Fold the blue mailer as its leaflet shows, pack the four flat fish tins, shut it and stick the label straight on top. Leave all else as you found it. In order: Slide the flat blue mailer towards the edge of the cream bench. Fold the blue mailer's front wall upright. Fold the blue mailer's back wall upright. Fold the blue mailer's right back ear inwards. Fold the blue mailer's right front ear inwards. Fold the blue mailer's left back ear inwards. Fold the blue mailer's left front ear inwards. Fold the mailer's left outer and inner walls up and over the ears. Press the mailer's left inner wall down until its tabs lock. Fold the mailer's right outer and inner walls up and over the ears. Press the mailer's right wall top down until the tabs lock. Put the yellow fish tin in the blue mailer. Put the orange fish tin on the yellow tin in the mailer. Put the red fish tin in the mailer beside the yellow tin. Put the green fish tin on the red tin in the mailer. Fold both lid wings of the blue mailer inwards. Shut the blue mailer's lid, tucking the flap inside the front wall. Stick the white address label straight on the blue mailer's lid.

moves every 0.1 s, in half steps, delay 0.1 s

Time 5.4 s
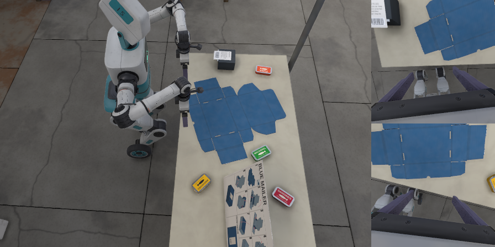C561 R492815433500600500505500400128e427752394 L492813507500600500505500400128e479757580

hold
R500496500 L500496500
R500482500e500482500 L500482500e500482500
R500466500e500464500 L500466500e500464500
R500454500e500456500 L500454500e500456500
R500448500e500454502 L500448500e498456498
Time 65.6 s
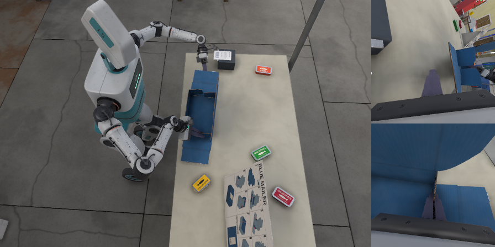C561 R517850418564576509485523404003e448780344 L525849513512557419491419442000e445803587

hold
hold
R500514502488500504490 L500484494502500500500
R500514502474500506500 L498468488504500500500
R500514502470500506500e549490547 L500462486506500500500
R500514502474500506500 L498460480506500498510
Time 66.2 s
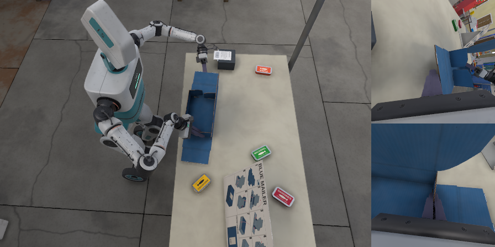C561 R517850419563578498485510402003e456778351 L525845511512559420491420440000e446800588

R500514500484500504500 L496452468504500498500
L497448458506500500536
L495456450508500500500
L493468442508500498540
L491480436508500498540
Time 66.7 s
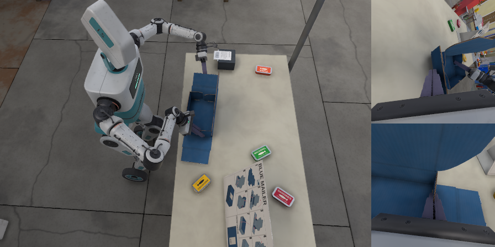C561 R517850419561578491485501401003e459778354 L523832500513564424490425435023e450797587

L491488432508500500524
L493496436508500500500
L493502444508500498500
L493514450512500498500
L493524456516502498500e534506472
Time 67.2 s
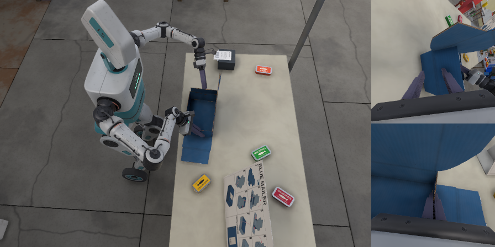C561 R518850419562578492485502401003e458778354 L521830484514571431489432428057e459801580

L494524466522502498500
R498514504 L494518480530502496497
L496516488536502496500
L496518492536500494495
L498522498536498490500
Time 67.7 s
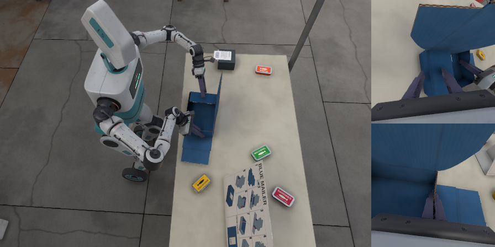C561 R518850419562578491485500401003e459778354 L520834478517586451486453413053e471799570

L498526500532496486500
L500526500530496484500
L500526502532496484493
L500526506532498484500
L502524510530500482494
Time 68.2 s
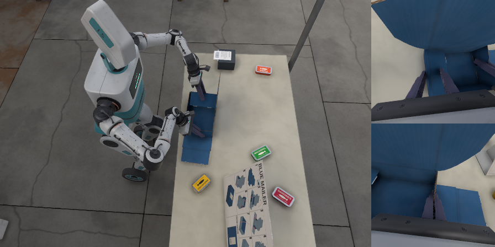C561 R518850419562578491485500401003e459778354 L519838477533592479485483403046e479798560

L502522510528500482500
L502522510528498482493
L502516514528500482500
L502512516524502484490
L502510518516500492500
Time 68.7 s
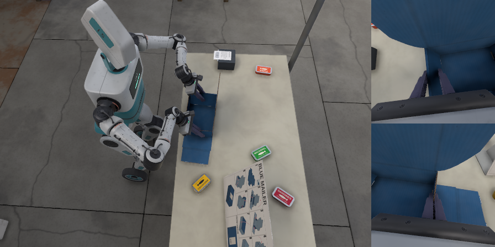C561 R518850419562578491485500401003e459778354 L520841480550587502485511402027e483799552

L500510510506500500490
L500510510504500502490
L500510504502500502492
L500510504502500502493
L500512504502500504493
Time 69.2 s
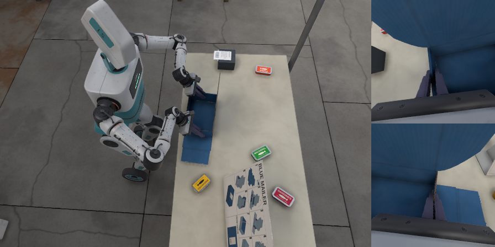C561 R518850419562578491485500401003e459778354 L520842481553585504484514402013e482799553

L500512504496498504493
L500514504490498504494
L500514504486500506500
L500516504488500504495e484500528
L500516504496498502500
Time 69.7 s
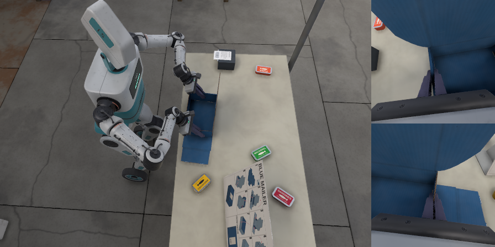C561 R518850419562578491485500401003e459778355 L520842481550586492484501401009e478799560

hold
hold
hold
hold
R498508500
R500502500500500502530
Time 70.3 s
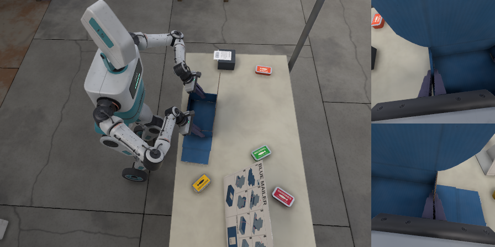C561 R518850419562578491485500401003e459778355 L520842481551586492484500401008e478799560

R500500500
hold
hold
hold
hold
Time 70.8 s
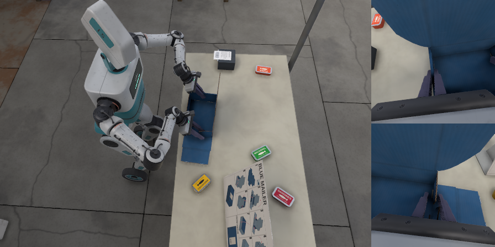C561 R517850419561578491485500401033e459778355 L520842481551586492484500401008e478799560

R500494500
R500456500
R502414500e498452492
R502398500e498440492
R502404506500500502492e500444500 Le496502504
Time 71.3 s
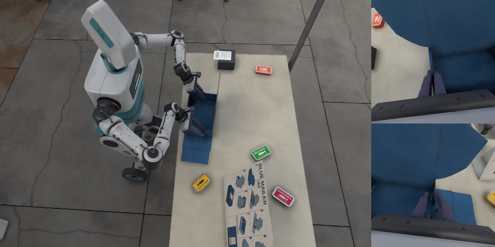C561 R517834419561578491485500401033e458769353 L520842481551586492484500401008e478799560

R508434536
R515466570500500502483
R521486588500500502500
R521496594504498506483e547498583
R517506592510498514500e535498570
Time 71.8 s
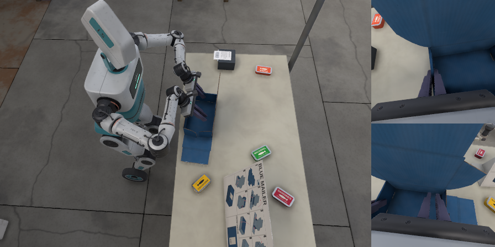C561 R521824437558581492485501401012e469764369 L520842481551586492484500401008e478798560

R513508586514498520497
R511510582518496526500
R511510580520494530500
R509510580520494530500
R509508580520496530492
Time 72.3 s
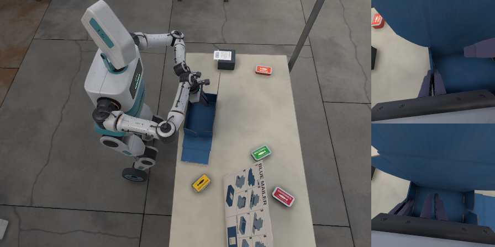C561 R524826460536593507487513402008e475767385 L520842481551586492484500401008e478799560

R509508580522496530500
R507510576520496530500
R507516560516496522500
R505522542512498514500e503512538
R506516520506500508500
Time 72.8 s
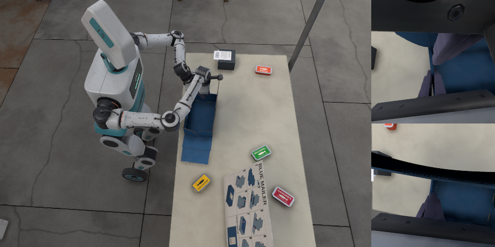C561 R525829479512596524485525404000e477772400 L520842481551586492484500401008e478798560

hold
R502502498
hold
hold
hold
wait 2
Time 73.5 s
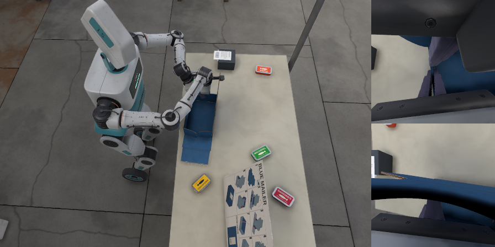C561 R526830479511596524485526405000e477773401 L520842481551586492484500401008e478798560

hold
R504502500
hold
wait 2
R500512500 L500520506
R500522500 L500526506
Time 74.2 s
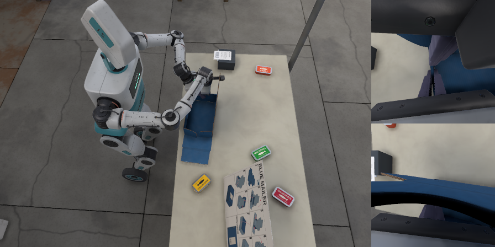C561 R526831479511596524485526405000e477773401 L520842481551586492484500401008e478798560

R502518500
hold
hold
R502516500
R502526500
R500536498
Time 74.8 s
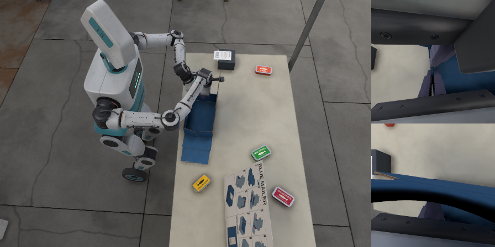C561 R526833479511596525485526405000e477774400 L520842481551586492484500401008e478798560

R500546498
R500556498 L498526504500500504507
R500562496 L498526504502500504507
R500564496
hold
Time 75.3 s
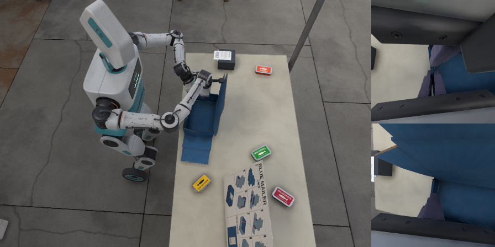C561 R526833479512595528485529406000e477776399 L520842481551586492484500401009e478799560

hold
L498524504500500504507
hold
hold
hold
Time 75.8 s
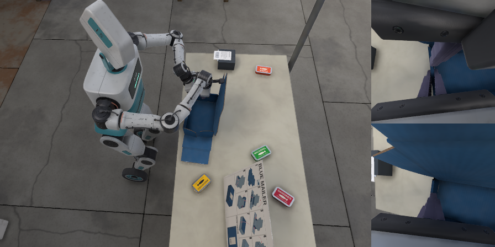C561 R526833479512595528485529406000e477776399 L520843481551585492485500401010e478799561

hold
R500546498 L500516504502500506490
R500532500 L500510502
R500518502 L500504502
R500504504 L500500500
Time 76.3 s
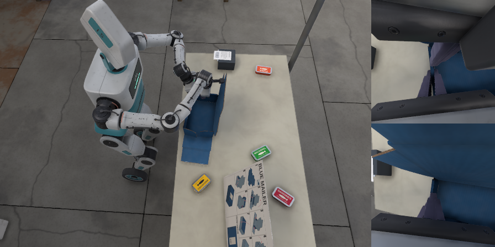C561 R526833479511596526485528405000e477776400 L520843481551586492485500401010e478799560

R500502504
hold
L500500500
hold
hold
hold
